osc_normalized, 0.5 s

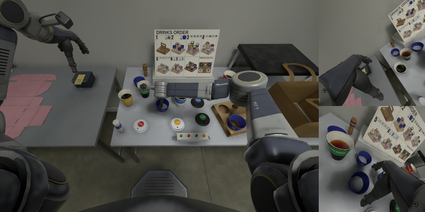R 569 -30 115, 0 -1 -100, 96 -29 0, 96, tips 15 -13 123, 24 106 124, 6 106 125, -10 40 66, -22 39 60. L 527 314 422, 0 0 -100, -100 0 0, 96, tips 15 12 123, 23 -106 124, 6 -106 125, -10 -40 66, -21 -39 60. Base. Head 0 56. Camera 106 1 721, 56 0 -83, 0 -100 0

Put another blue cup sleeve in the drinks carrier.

[0.037, 0.055, -0.070, -0.004, 0.002, 0.041, -0.99, 0.000, 0.000, 0.000, 0.000, 0.000, 0.000, 0.000, 0.000, 0.000, 0.000, 0.000, 0.000, 0.000, 0.000, 0.000, -0.001, 0.000, 0.001, 0.000, 0.000, 0.000, -1.00, 0.000, 0.000, 0.000, 0.000, 0.000, 0.000, 0.000, 0.000, 0.000, 0.000, 0.000, 0.000, 0.000, 0.000, 0.000, 0.000, 0.000, 0.000, 0.000, 0.000]
